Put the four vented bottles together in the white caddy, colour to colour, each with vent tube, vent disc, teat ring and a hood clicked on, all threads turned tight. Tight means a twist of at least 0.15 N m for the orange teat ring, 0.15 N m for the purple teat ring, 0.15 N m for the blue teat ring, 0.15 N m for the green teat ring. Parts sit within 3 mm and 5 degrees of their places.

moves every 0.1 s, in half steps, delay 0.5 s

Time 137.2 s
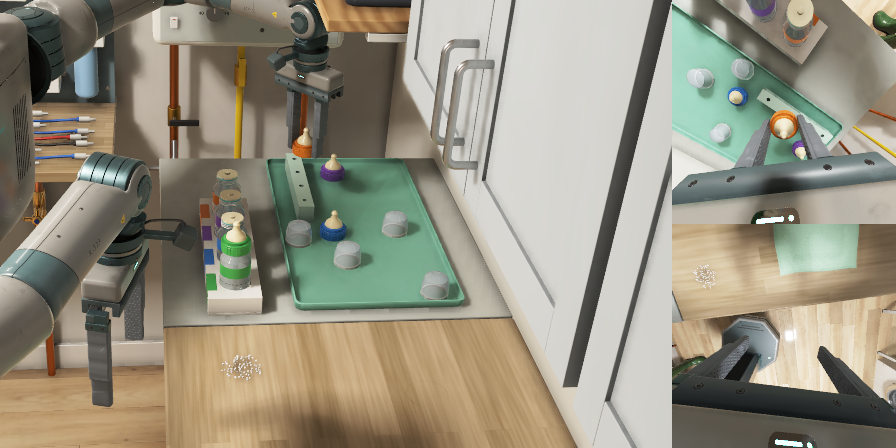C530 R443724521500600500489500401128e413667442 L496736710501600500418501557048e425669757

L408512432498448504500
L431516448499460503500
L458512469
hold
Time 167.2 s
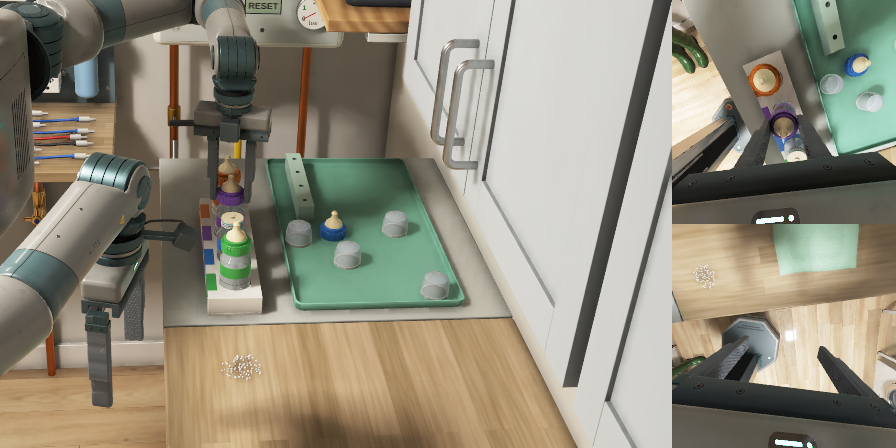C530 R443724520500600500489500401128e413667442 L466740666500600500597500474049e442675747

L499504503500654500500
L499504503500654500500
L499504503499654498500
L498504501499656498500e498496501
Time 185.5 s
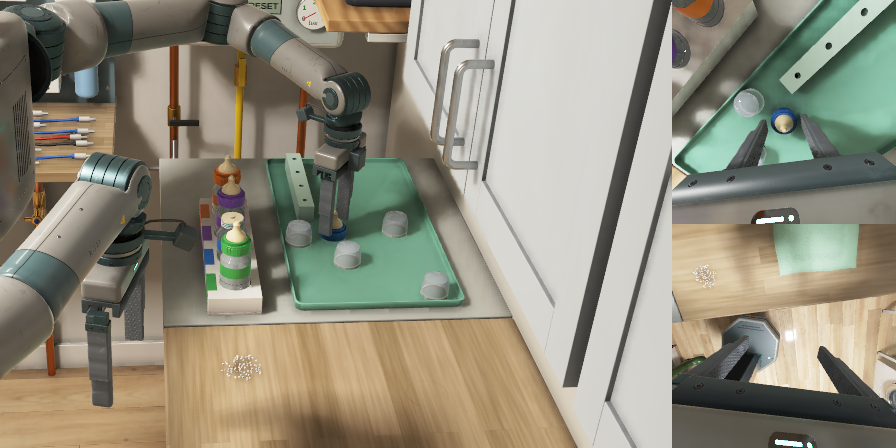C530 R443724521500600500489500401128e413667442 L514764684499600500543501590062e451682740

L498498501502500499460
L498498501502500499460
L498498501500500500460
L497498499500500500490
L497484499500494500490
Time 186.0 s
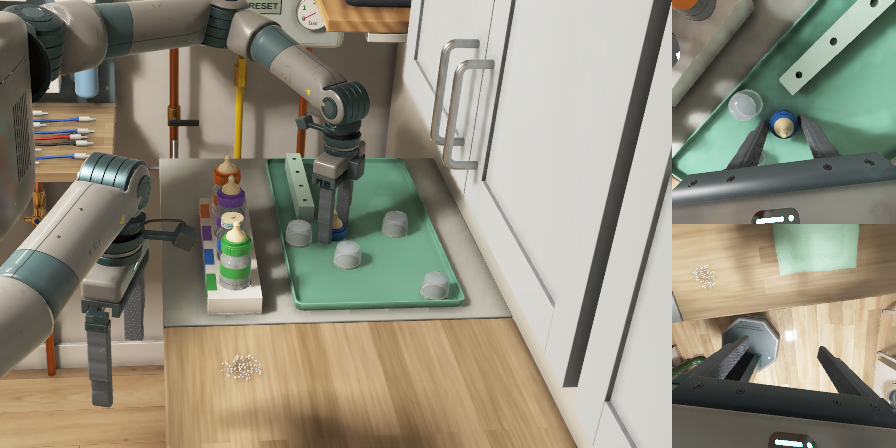C530 R443724520500600500489500401128e413667442 L514765684500600500544500590062e451682740

L496462498500480500490
L488432491500464500500
L477408481500444500500
L461394470500430500500
L444390457500420500500
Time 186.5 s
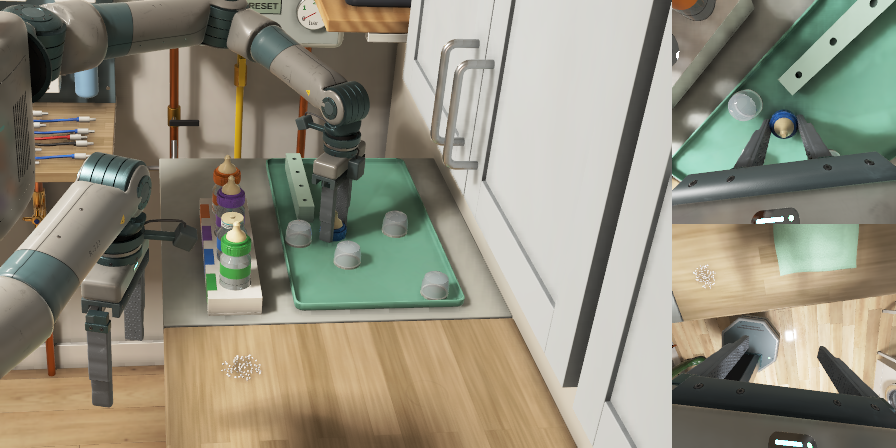C530 R443724520500600500489500401128e413667442 L514766684500600500544500590049e451682740

L429394444500414500500
L416406434500412500500
L406418426499410503500e510466494
L398434419499410503500
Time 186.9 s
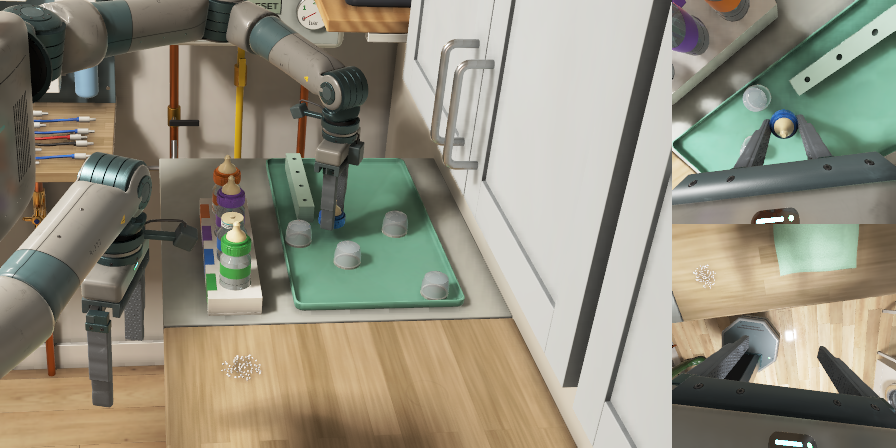C530 R443724521500600500489500401128e413667442 L513756682500600500525500597049e451680740

L392446413499410503500
L388462411499410503500
L388478411499412503500
L392494413499414503500
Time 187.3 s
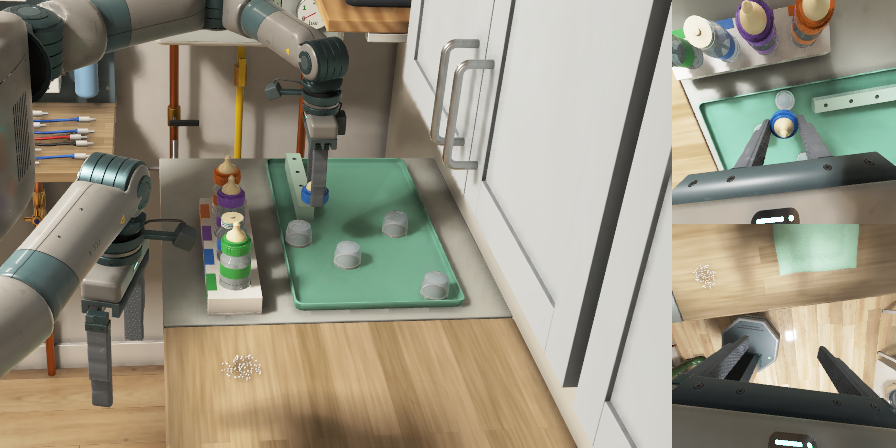C530 R443724520500600500489500401128e413667442 L501739673501600500475500597049e450674742

L401508420499422503500
L414520430498432501500
L434522449498448501500
L458516469
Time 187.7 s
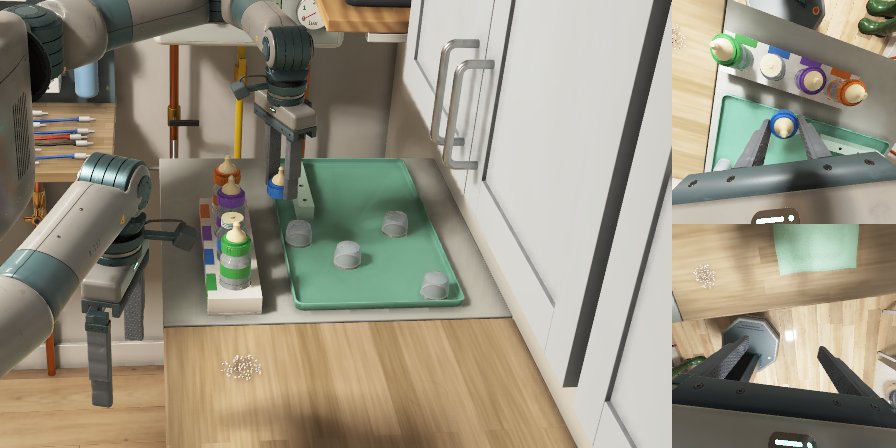C530 R443724520500600500489500401128e413667442 L485732660501600500434501575049e454670739

hold
hold
hold
L497500499500498500500
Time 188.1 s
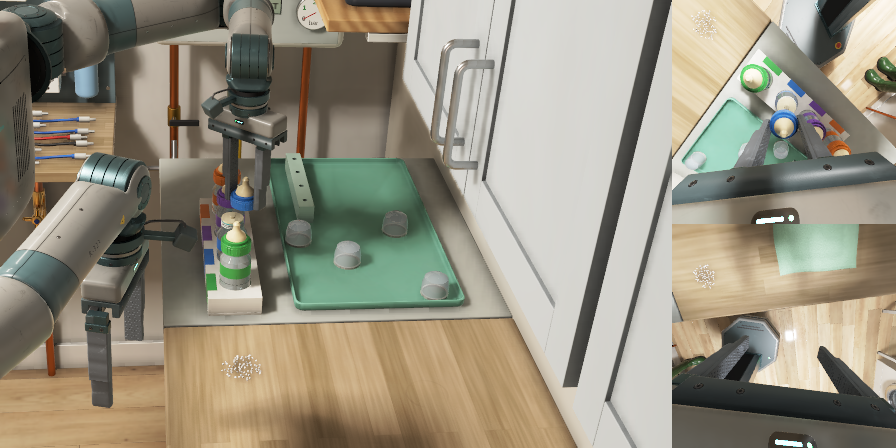C530 R443724520500600500489500401128e413667442 L473734649501600500412501548049e459671734

hold
hold
L498498501
L498502501e502494499
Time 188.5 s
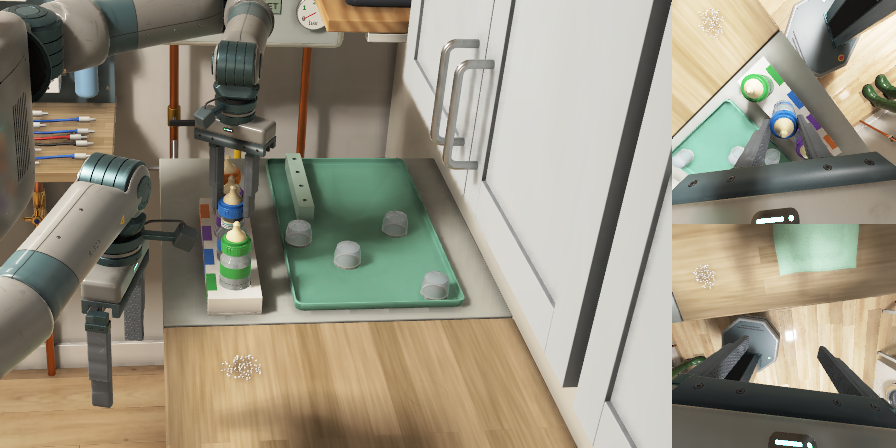C530 R443724520500600500489500401128e413667442 L469735647500600500408500539049e461672731

L498512501
L498520501
L498524501
L499520503
hold
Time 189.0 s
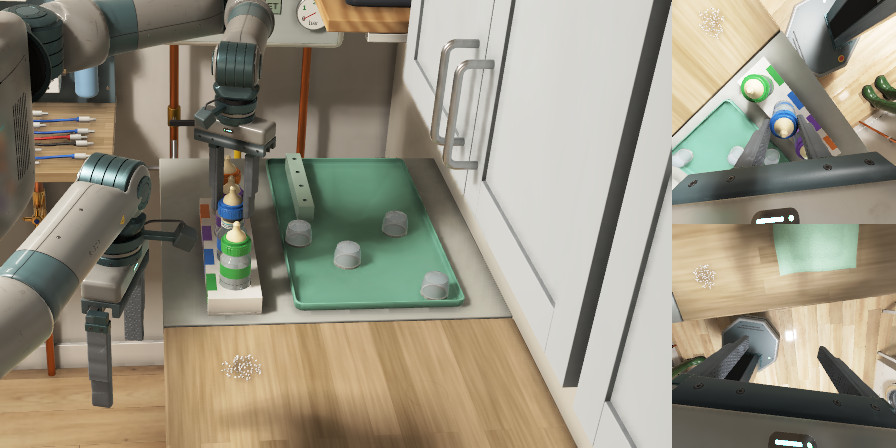C530 R443724520500600500489500401128e413667442 L469735646500600500408500538049e461672731

hold
hold
hold
L497502499500530500500
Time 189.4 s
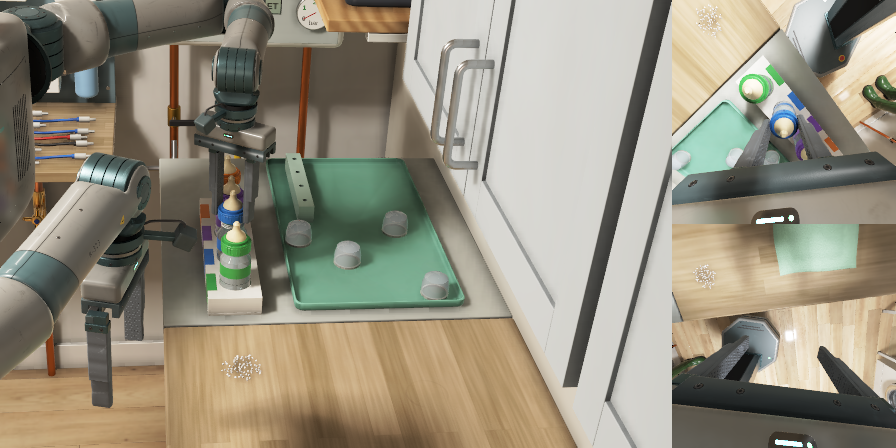C530 R443724520500600500489500401128e413667442 L469738646500600500408500538049e461672731

L497504499500562500500
L498504501500600500500
L498502501500624500500e500502500
L500502500500642500500
L500502500500650500500
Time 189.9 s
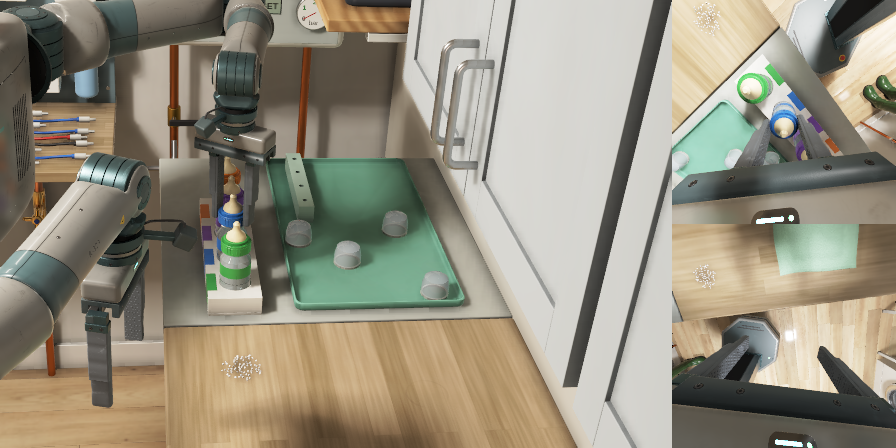C530 R443724520500600500489500401128e413667442 L469739647500600500408500538049e461673731

L498504501500652500500e503498493
L498504501500654500500
L497504499500654500500
L497502499500654500500e501498502
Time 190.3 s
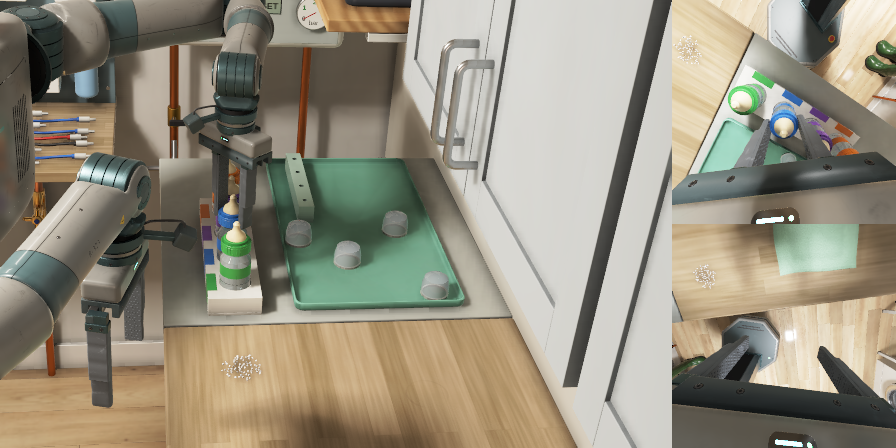C530 R443724520500600500489500401128e413667442 L469740647500600500437500578049e461674731

L497502499500654500500
L497504499500654500500
L497504499500654500500
L496504500500654500500e502498499
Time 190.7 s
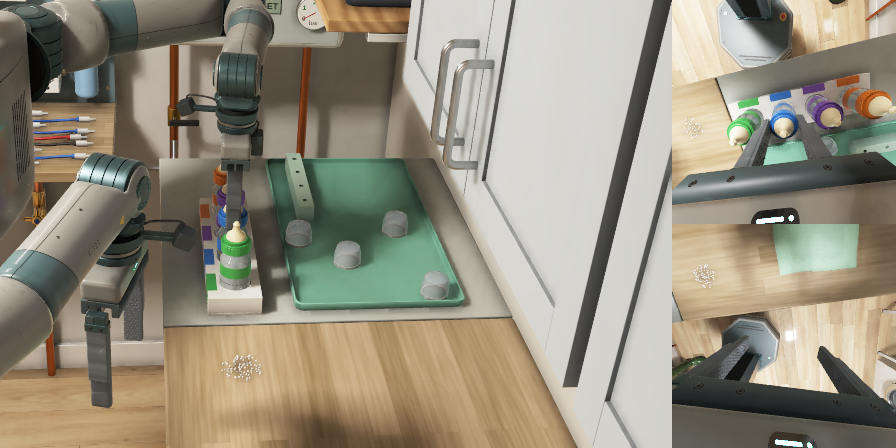C530 R443724520500600500489500401128e413667442 L469740647500600500502500600049e461674731

L496504500500654500500
L496504500498654501500
L496504500498654501500
L496504500498654501500e499498498
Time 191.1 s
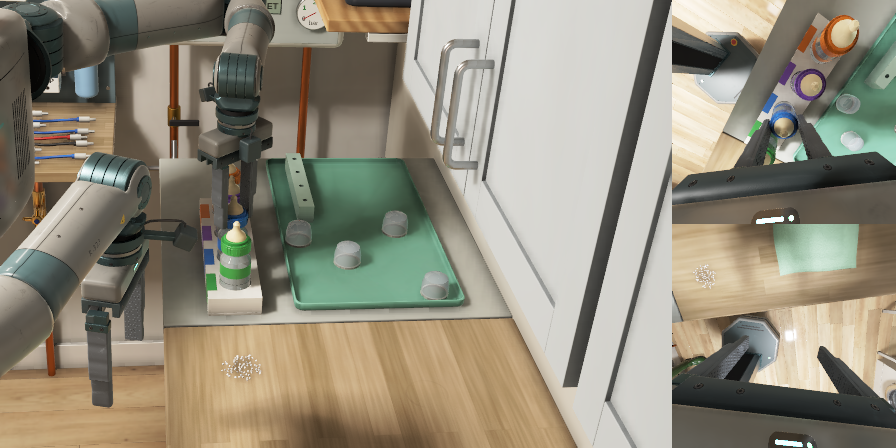C530 R443724520500600500489500401128e413666442 L469740646500600500574500568049e462673731

L496504500500654500500
L496504500500654500500
L496504500500656500500
L497504502501656502500e499500503
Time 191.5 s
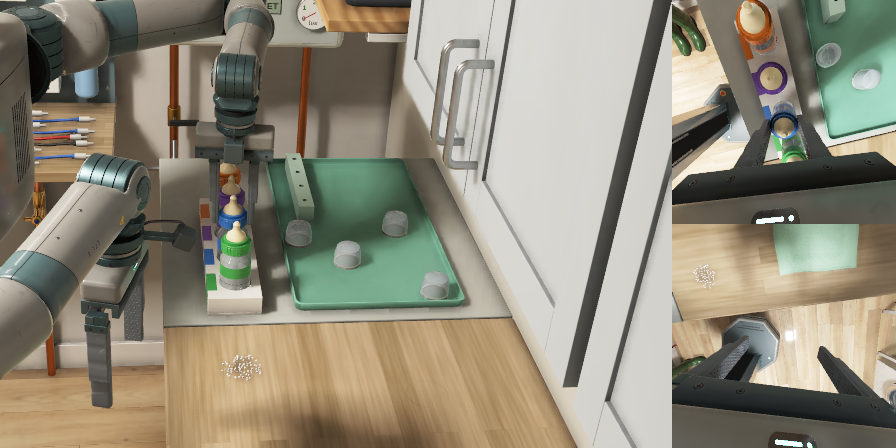C530 R443724520500600500489500401128e413667442 L469740646501600500600499494049e462673731

L497504502501654502500
L497504502501654502500
L497504502501654502500
L497504502500654500500e500498500
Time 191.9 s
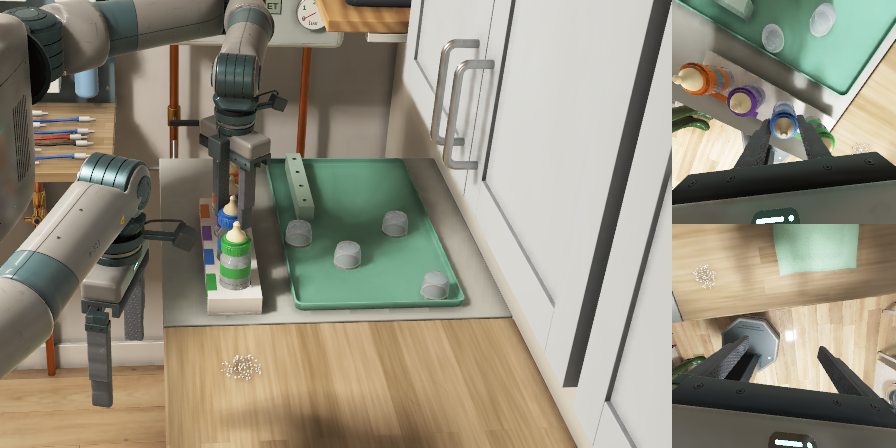C530 R443724520500600500489500401128e413668442 L469740646501600500556500417049e461673731

L497504502500654500500
L497504502500646500500
R498498501 L497502502501610502500
hold
